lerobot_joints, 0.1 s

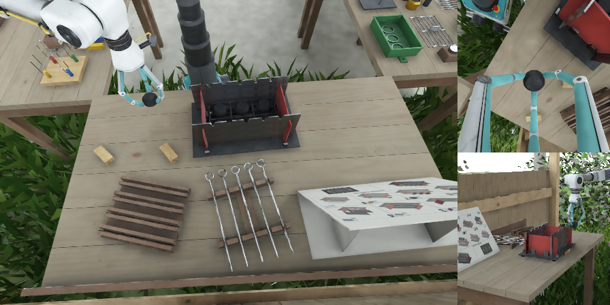R joints 78 65 -84 108 -97 86 -126, 451 -273 121, 0 0 -100, 98 -18 0, 44, tips 0 -28 199, 25 15 199, -25 15 200. Torso joints 393. Base. Camera 1012 -189 697, -43 13 -89, 36 93 -4
{"j1.pos": 78.5, "j2.pos": 64.7, "j3.pos": -84.5, "j4.pos": 108.4, "j5.pos": -97.5, "j6.pos": 86.1, "j7.pos": -126.2, "grip.pos": 25, "thumb_x.pos": 0.0, "thumb_y.pos": -27.7, "thumb_z.pos": 199.2, "index_x.pos": 24.7, "index_y.pos": 14.5, "index_z.pos": 199.3, "middle_x.pos": -25.0, "middle_y.pos": 14.9, "middle_z.pos": 199.6, "t1.pos": 392.7, "forward.pos": 0.0, "left.pos": 0.0, "turn_left.pos": 0.0}

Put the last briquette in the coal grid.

{"j1.pos": 82.7, "j2.pos": 54.4, "j3.pos": -84.8, "j4.pos": 102.8, "j5.pos": -96.0, "j6.pos": 89.8, "j7.pos": -120.5, "grip.pos": 17, "thumb_x.pos": 0.0, "thumb_y.pos": -14.0, "thumb_z.pos": 195.8, "index_x.pos": 7.5, "index_y.pos": 4.0, "index_z.pos": 193.8, "middle_x.pos": -7.0, "middle_y.pos": 4.4, "middle_z.pos": 194.1, "t1.pos": 392.2, "forward.pos": 0.1, "left.pos": 0.0, "turn_left.pos": 0.0}
